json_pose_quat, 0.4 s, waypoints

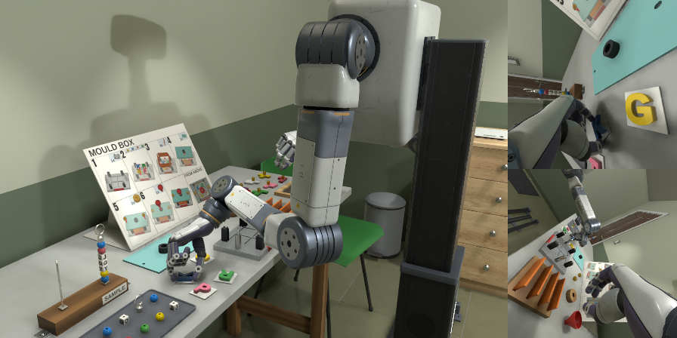R 395 -287 155, 50 27 -83, 5 94 33, 15, tips 15 32 125, 24 61 125, 6 62 125, -10 40 66, -22 39 60. L 400 229 15, -27 46 -85, -86 -51 0, 21, tips 15 -22 124, 15 -73 126, 6 -43 74, -10 -40 66, -21 -39 60. Base. Camera -198 970 574, 46 -83 -30, -87 -49 1
{"right": {"position": [0.395, -0.287, 0.155], "rotation": [0.250, 0.068, 0.953, 0.157], "gripper": 0.015, "thumb": [0.015, 0.032, 0.125], "index": [0.024, 0.061, 0.125], "middle": [0.006, 0.062, 0.125], "ring": [-0.010, 0.040, 0.066], "little": [-0.022, 0.039, 0.060]}, "left": {"position": [0.400, 0.229, 0.015], "rotation": [0.138, -0.835, 0.475, 0.241], "gripper": 0.021, "thumb": [0.015, -0.022, 0.124], "index": [0.015, -0.073, 0.126], "middle": [0.006, -0.043, 0.074], "ring": [-0.010, -0.040, 0.066], "little": [-0.021, -0.039, 0.060]}, "base": [0.000, 0.000, 0.000]}

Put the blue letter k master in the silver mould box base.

{"right": {"thumb": [0.015, 0.032, 0.124], "index": [0.024, 0.062, 0.125], "little": [-0.021, 0.039, 0.060]}, "left": {"position": [0.400, 0.229, 0.019], "gripper": 0.004, "thumb": [0.015, -0.027, 0.123], "index": [0.016, -0.066, 0.124], "middle": [0.007, -0.043, 0.070], "ring": [-0.010, -0.040, 0.062], "little": [-0.020, -0.039, 0.056]}}
